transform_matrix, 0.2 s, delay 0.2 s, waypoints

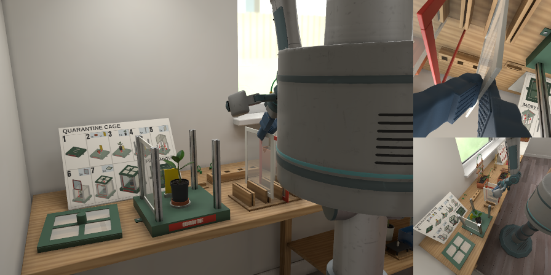R 467 136 242, 57 27 -78, -43 90 0, 3. Base. Camera -646 294 477, 98 3 -21, 2 -100 -3
matrix: -0.703 -0.426 0.569 0.467 -0.330 0.905 0.270 0.136 -0.630 0.002 -0.777 0.242; gripper: 0.003
base: 0.000 0.000 0.000

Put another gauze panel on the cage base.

matrix: -0.704 -0.425 0.569 0.466 -0.329 0.905 0.269 0.143 -0.629 0.002 -0.777 0.346; gripper: 0.000
base: 0.000 -0.001 0.000
